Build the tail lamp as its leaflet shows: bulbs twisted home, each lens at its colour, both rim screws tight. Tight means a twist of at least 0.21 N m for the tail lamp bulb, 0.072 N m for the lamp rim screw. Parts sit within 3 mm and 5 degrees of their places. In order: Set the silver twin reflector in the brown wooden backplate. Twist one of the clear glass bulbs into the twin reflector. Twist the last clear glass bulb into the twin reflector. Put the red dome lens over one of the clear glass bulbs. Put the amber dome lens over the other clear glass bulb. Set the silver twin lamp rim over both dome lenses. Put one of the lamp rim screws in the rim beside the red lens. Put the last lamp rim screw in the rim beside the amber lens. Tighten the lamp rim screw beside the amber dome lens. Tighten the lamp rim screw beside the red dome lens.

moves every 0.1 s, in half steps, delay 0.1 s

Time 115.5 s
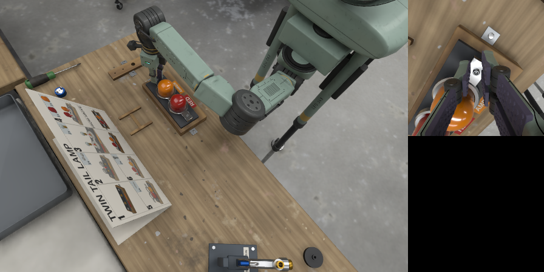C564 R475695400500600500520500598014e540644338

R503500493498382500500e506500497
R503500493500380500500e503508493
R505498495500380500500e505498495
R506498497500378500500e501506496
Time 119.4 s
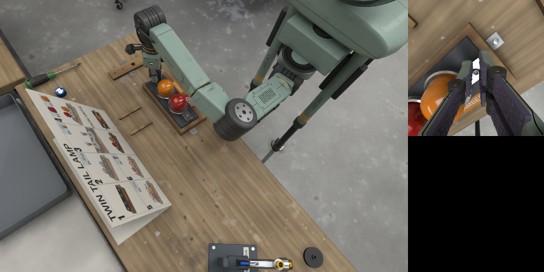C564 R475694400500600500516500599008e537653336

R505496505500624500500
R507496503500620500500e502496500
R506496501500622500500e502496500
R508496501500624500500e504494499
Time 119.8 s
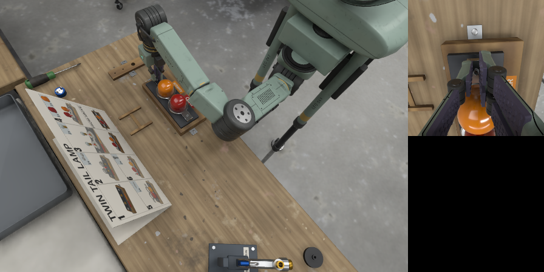C564 R476694401500600500587500549008e536653337

R508496499500626500500e504494499
R508496497498622500500e502500498
R507496495498622500500e506494497
R505496495498622498500e504500497
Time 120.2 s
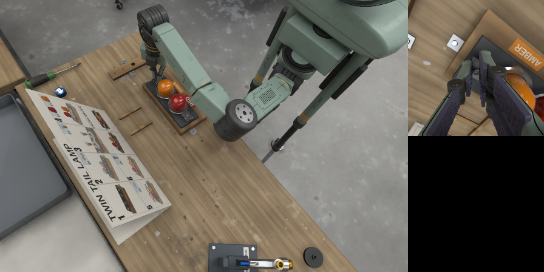C564 R477694401500600500592500462008e537653336

R505496493498616500510e506490499
R503496495500574500506e508484499
R502500498500530500500
hold
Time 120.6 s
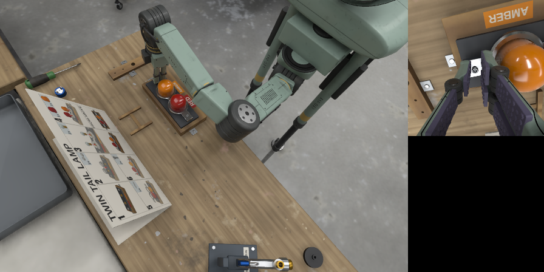C564 R478694400500600500541500409016e539651335

R500502500500492500500
R499498504500450500500
R497498505500406500500
R495498505500384498500
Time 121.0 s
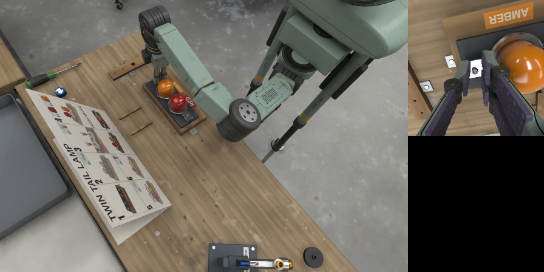C564 R478694400500600500552500414014e539650335

R494500503500380500500
R494500503500380500500e503486506
R494500501500378500500
R494500499500380500500e496506501
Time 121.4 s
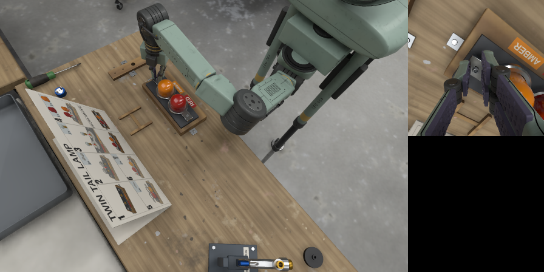C564 R477694401500600500599500483014e540644338

R493498497500380500500
R493500497500380500500e496508499
R495500495500382500500e500502498
R497500496500382500500e499510496
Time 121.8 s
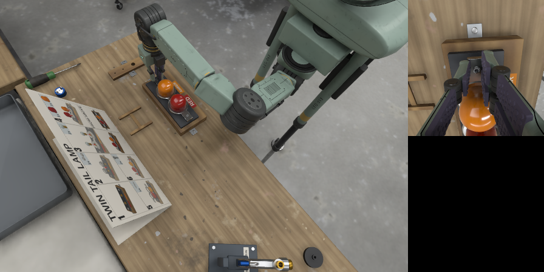C564 R476694401501600500568500573014e540644338

R499500494500380500500
R499500494500380500500e502502498
R501500492498382500500e503500495
R501500494500382500500e501508494
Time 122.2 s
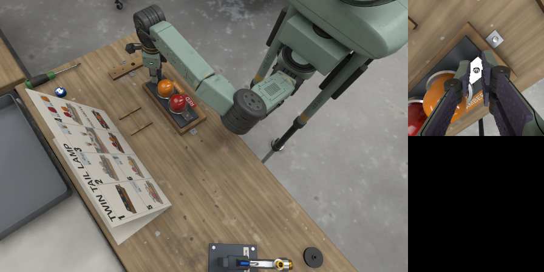C564 R475694399500600500487500599014e540644337

R503500493500382500500e504500497
R505500495500378500500e508496497
R505500495500376500500e508496497
R506500497500378500500e504500497
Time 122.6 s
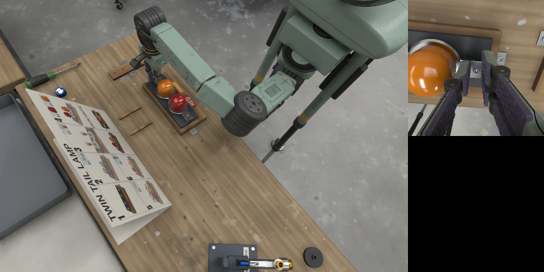C564 R476694398500600500423500563014e541644337

R506500499500386500500e502502498
R504500501500416500500
R502500500500454500486
R502500500500480500500
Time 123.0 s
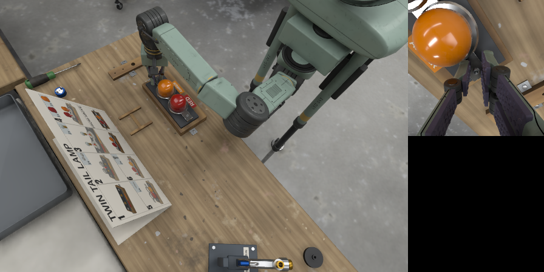C564 R477694398499600500401500487014e542643336

hold
hold
R500502500
hold
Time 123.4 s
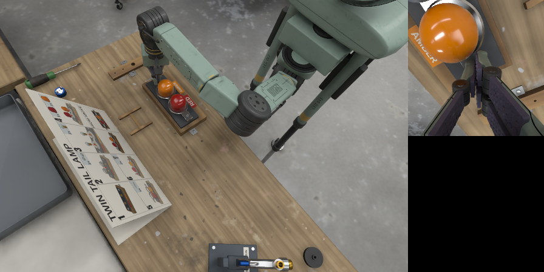C564 R477694398499600500402499481000e543642336

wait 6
R498504500
hold
hold
R498502500500500500510
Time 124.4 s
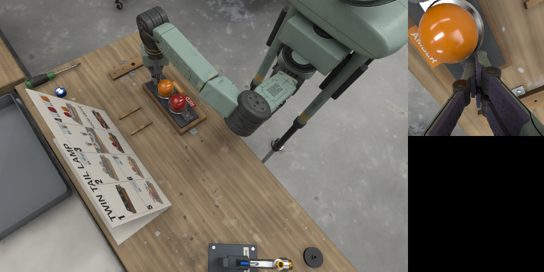C564 R477694398500600500402500482000e543643336

R500500500500500500508
R500502500
R500506500
R500504500
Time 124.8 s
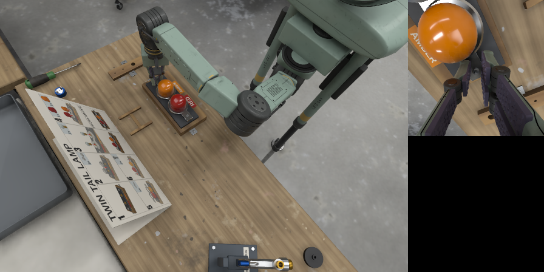C564 R477694398500600500402500482014e543643336

hold
hold
R500500500
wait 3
R500500500500500500486
hold
hold
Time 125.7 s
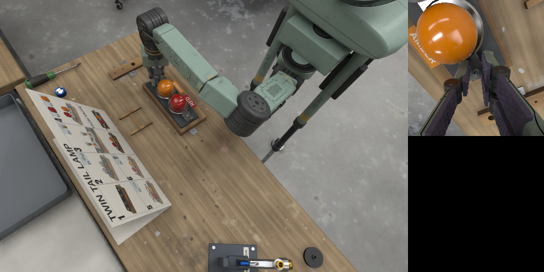C564 R477694398500600500402500482014e543643336

hold
hold
hold
hold
